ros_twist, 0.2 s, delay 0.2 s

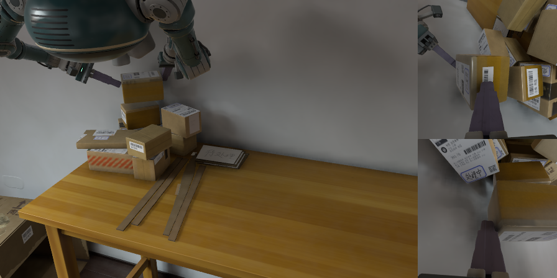R 455 74 268, 46 52 -71, -66 74 12, 0. L 364 215 259, 44 -76 -48, -39 32 -86, 0. Camera -853 -674 739, 82 37 -44, 39 -92 -4

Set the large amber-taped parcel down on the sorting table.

right_twist: {linear: {x: -0.021, y: -0.171, z: 0.011}, angular: {x: 0.00, y: 0.03, z: -0.08}}
right_gripper: {position: 0.000}
left_twist: {linear: {x: -0.016, y: -0.165, z: 0.008}, angular: {x: 0.00, y: 0.01, z: -0.07}}
left_gripper: {position: 0.001}
